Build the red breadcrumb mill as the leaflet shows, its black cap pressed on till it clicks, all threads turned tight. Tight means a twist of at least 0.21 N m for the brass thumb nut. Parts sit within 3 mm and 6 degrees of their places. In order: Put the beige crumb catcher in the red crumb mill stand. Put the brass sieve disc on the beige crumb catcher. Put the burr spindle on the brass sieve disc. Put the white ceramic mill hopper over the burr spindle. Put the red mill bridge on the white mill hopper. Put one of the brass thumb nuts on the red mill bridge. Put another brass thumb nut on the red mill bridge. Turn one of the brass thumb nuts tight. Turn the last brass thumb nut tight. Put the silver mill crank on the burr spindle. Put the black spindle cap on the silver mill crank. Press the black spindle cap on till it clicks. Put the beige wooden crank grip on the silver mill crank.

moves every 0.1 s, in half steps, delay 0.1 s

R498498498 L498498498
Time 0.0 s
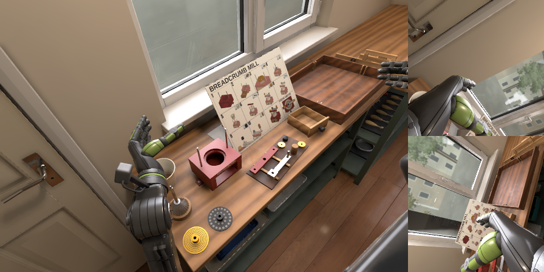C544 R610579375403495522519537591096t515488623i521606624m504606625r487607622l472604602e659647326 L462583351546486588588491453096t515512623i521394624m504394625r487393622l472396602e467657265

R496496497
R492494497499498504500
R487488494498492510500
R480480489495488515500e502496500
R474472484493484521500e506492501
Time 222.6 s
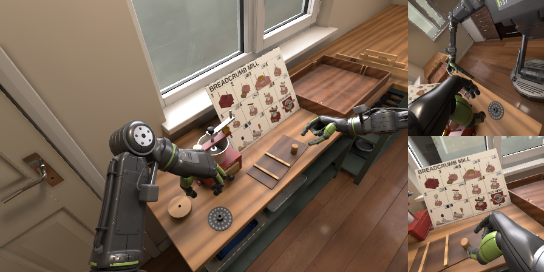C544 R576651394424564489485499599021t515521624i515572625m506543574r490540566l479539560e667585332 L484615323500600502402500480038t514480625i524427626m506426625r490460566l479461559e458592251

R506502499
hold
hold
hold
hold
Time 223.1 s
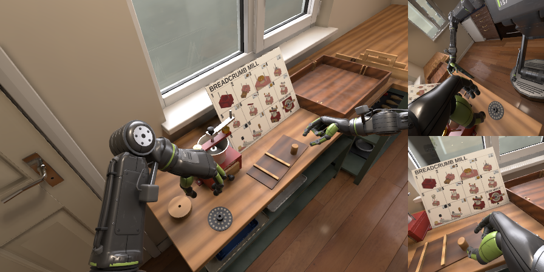C544 R578652394423563489485500599021t515521624i515572625m506543574r490540566l479539560e667585332 L484615323500600502402500480038t514480625i524427626m506426625r490460566l479461559e458592251

R490502496
R485508493
R481512493e491520505
R483512493e494530499
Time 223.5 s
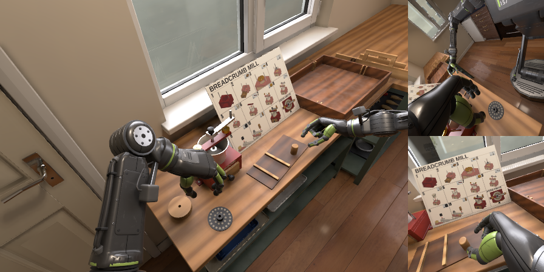C544 R576653394423563488485500599021t515521624i515572625m506543574r490540566l479539560e667586333 L484615323500600502402500480038t514480625i524427626m506426625r490460566l479461559e458592251

R485514492e496530499
R485512493e496532497
R481514493e494536499
R475516494e490540500
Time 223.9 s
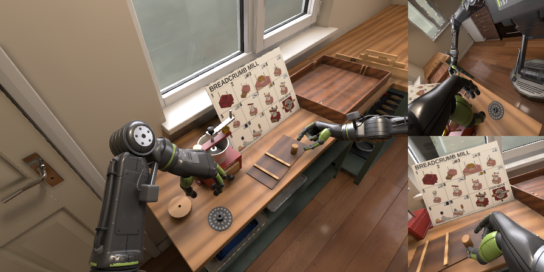C544 R572656393423563489485500599021t515521624i515572625m506543574r490540566l479539560e666592333 L484615323500600502402500481038t514480625i524427626m506426625r490460566l479461559e458592251

R471522493
R477518494
R485510495
R493502495
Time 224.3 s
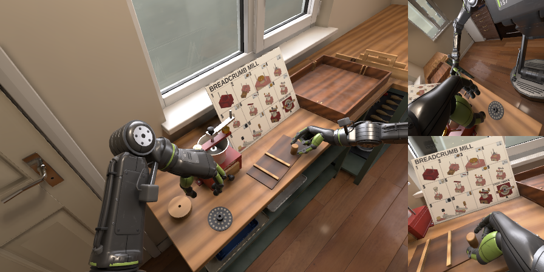C544 R567661393423563489485500599021t515521624i515572625m506543574r490540566l479539560e664600333 L484615323500600502402500480038t514480625i524427626m506426625r490460566l479461559e458592251

hold
hold
Rt500509500i500493500
Rt500513500i501489500
Rt500508500i501491500
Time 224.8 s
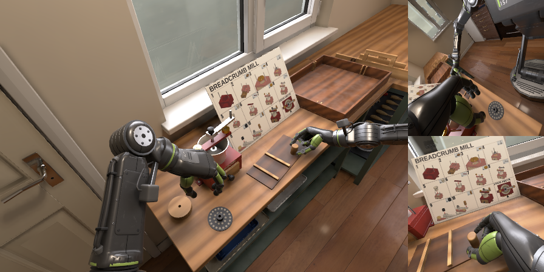C544 R566661392423563489485500599019t515523625i515571625m506543574r490540566l479539560e663601333 L484615323500600502402500481038t514480625i524427626m506426625r490460566l479461559e458592251

Rt500505499i500496499m500500499r500500499l500500499
Rt501508497i501493497m500500497r500500497l500500497
Rt501509497l501500497
Rt501509498i501492498m500500497r500500497
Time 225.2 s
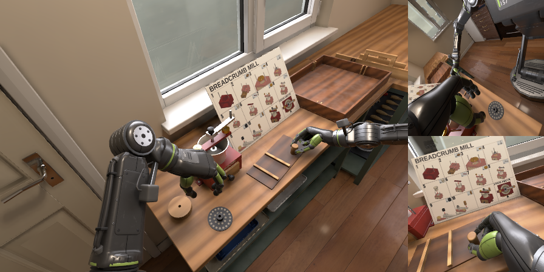C544 R566661392423563489485500599008t515531624i515564625m506543573r490540565l479539559e663601333 L484615323500600502402500480038t514480625i524427626m506426625r490460566l479461559e458592251

Rm500500497r500500497l501501497
Rm500500497
Rm500500497r500500497l500500498
Rm500500497r500500497l500500498
hold
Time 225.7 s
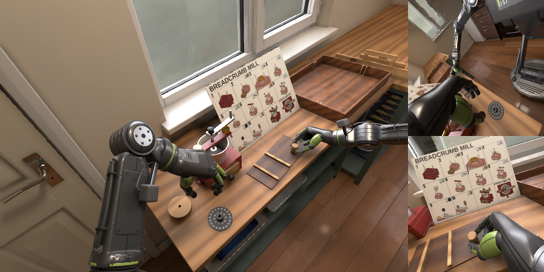C544 R566661392423563489485500599007t515531624i515564625m506543568r490540561l479540555e663601333 L484615323500600502402500480038t514480625i524427626m506426625r490460566l479461559e458592251

Rm500500497r500501497l500501498
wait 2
Rt500508498m500501498r500501499l500501499
hold
R497496495
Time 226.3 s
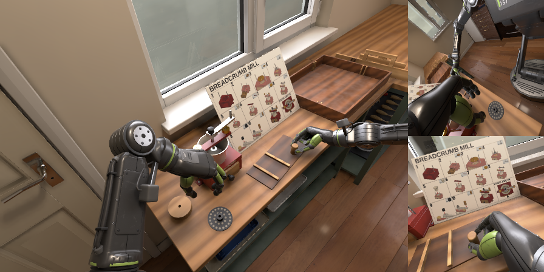C544 R566661392423563489485500599008t515531624i515564625m507544564r490541557l478541552e663601333 L484615323500600502402500480038t514480625i524427626m506426625r490460566l479461559e458592251

R497496493m500501499r499501499
hold
hold
R500482498
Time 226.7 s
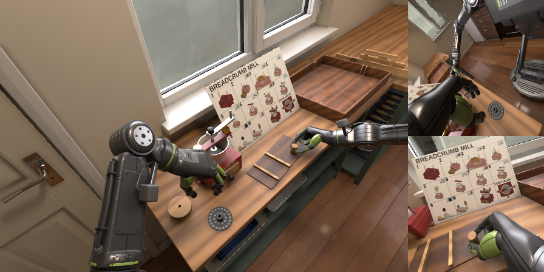C544 R566661392423563489485500599008t515531624i515564625m507545563r490542556l478542551e663602333 L484615323500600502402500480038t514480625i524427626m506426625r490460566l479461559e458592251

R498464498
R495444495
R487430492
R467422489
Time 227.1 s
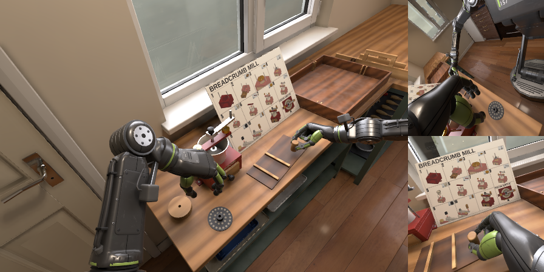C544 R565654392423563489485500599008t515531624i515564625m507545562r490542556l478542551e664597333 L484615323500600502402500480038t514480625i524427626m506426625r490460566l479461559e458592251

R448422483
R436422482500500502500
R432420485
R429424488
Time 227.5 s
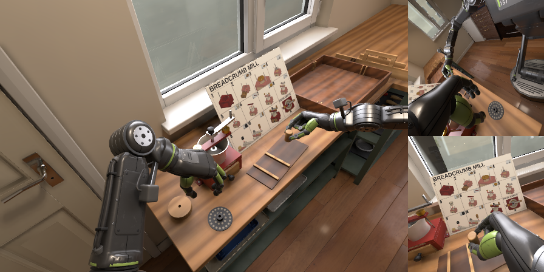C544 R556638390423563489486500599008t515531624i515564625m507545562r490542556l478542551e663596335 L484615323500600502402500480038t514480625i524427626m506426625r490460566l479461559e458592251

R428426496
R424428504
R421434512e423522540
R420438515
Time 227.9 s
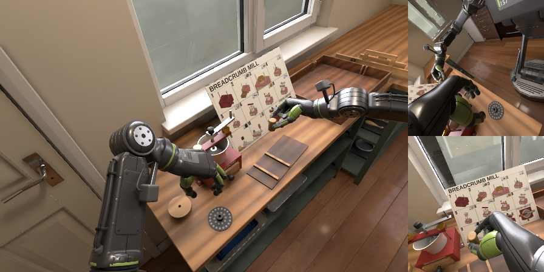C544 R540622389423563489486500599008t515531624i515564625m507545562r490542556l478542551e651602342 L484615323500600502402500481038t514480625i524427626m506426625r490460566l479461559e459592251

R420438521
R419440523
R422444522500502502500
R426450520
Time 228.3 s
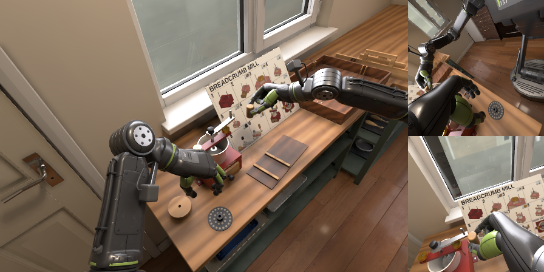C544 R522609394423562488485500599008t515531624i515564625m507545562r490542556l478542551e632604350 L484615323500600502402500480038t514480625i524427626m506426625r490460566l479461559e458592251

R436462518
R464492508
R488516500
R500516498
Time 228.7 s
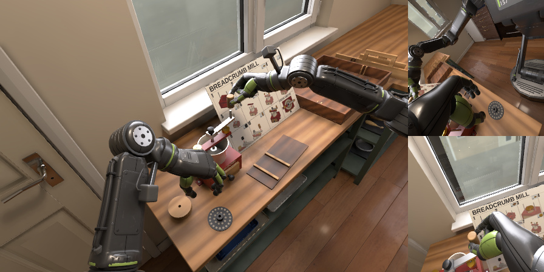C544 R509602398422562488486501599008t515531624i515564625m507545562r490542556l478542551e617603353 L484615323500600502402500481038t514480625i524427626m506426625r490460566l479461559e458592251

hold
hold
hold
hold
R502502498500500498500
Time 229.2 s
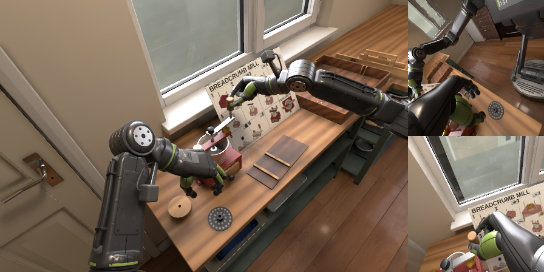C544 R509604399422562489486500599008t515531624i515564625m507545562r490542556l478542551e617604353 L484615323500600502402500480038t514480625i524427626m506426625r490460566l479461559e458592251

R502504500501500496500
R502506500
R501508496
R501510496
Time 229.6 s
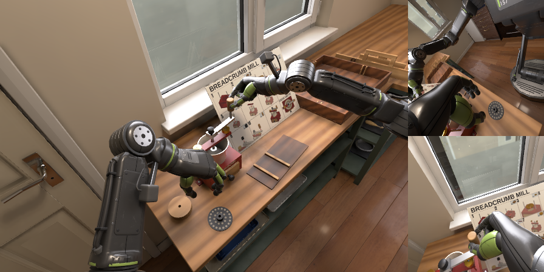C544 R509606399423563489486501599008t515531624i515564625m507545562r490542556l478542551e617604353 L484615323500600502402500480038t514480625i524427626m506426625r490460566l479461559e458592251

R499508496
R500506498e502498500
R501506496
R501506496
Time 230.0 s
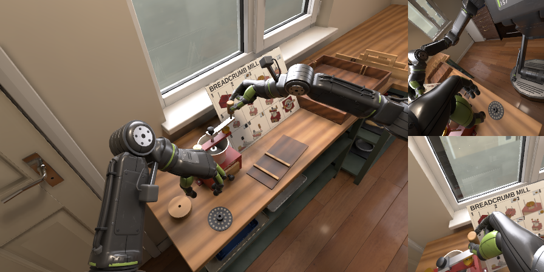C544 R509608399423563489486501599008t515531624i515564625m507545562r490542556l478542551e617604353 L484615323500600502402500480038t514480625i524427626m506426625r490460566l479461559e458592251

R501508496
R500508498
R500508498
R499508496
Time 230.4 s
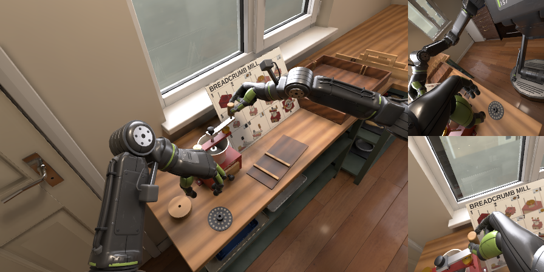C544 R509610399423563489486501599008t515531624i515564625m507545562r490542556l478542551e618605352 L484615323500600502402500480038t514480625i524427626m506426625r490460566l479461559e458592251

R499508496
R501508496
R501508496
R501506496
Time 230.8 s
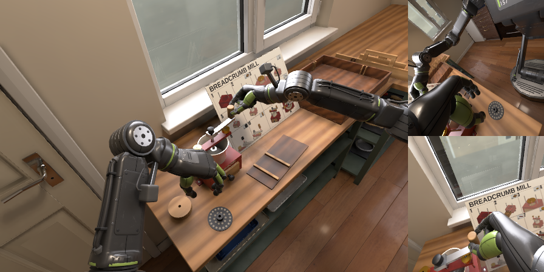C544 R509613399423563489486501599008t515531624i515564625m507545562r490542556l478542551e618606352 L484615323500600502402500480038t514480625i524427626m506426625r490460566l479461559e458592251

R501504496502500502500
R500502498
R500500498500500500500
hold
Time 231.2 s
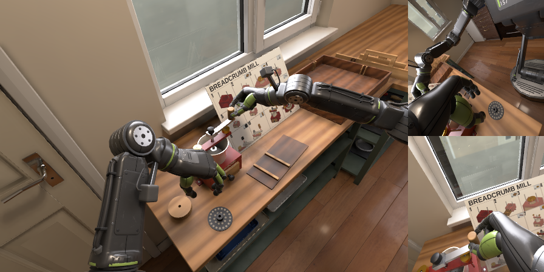C544 R509614399423562489486500599008t515531624i515564625m507545562r490542556l478542551e618607352 L484615323500600502402500480038t514480625i524427626m506426625r490460566l479461559e458592251

hold
R506496491
R511496484
R513496482
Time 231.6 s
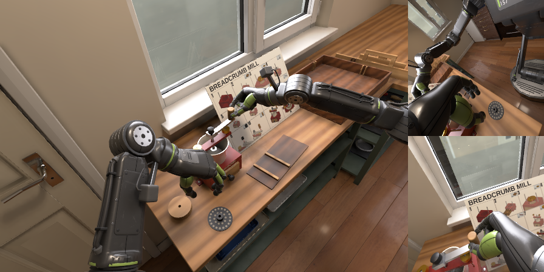C544 R509614398423563489486500599008t515531624i515564625m507545562r490542556l478542551e619607351 L484615323500600502402500480038t514480625i524427626m506426625r490460566l479461559e458592251

R513496482
R510498487
R503498494
R495498503
